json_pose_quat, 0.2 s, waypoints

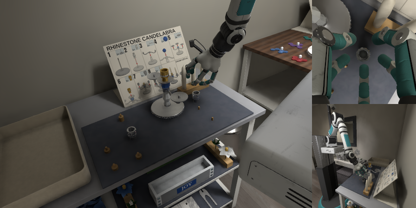R 592 -230 971, 52 14 -84, -52 -73 -44, 50, tips 0 -33 146, 32 -11 146, 19 27 147, -19 27 147, -31 -11 146. Base. Camera 85 414 1437, 63 -50 -59, -68 -73 -10
{"arm": {"position": [0.592, -0.230, 0.971], "rotation": [0.161, -0.902, 0.328, -0.232], "gripper": 0.050, "thumb": [0.000, -0.033, 0.146], "index": [0.032, -0.011, 0.146], "middle": [0.019, 0.027, 0.147], "ring": [-0.019, 0.027, 0.147], "little": [-0.031, -0.011, 0.146]}, "base": [0.000, 0.000, 0.000]}

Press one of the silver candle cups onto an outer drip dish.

{"arm": {"position": [0.592, -0.230, 0.966], "rotation": [0.165, -0.902, 0.322, -0.235], "thumb": [0.000, -0.033, 0.147], "index": [0.031, -0.011, 0.146]}}
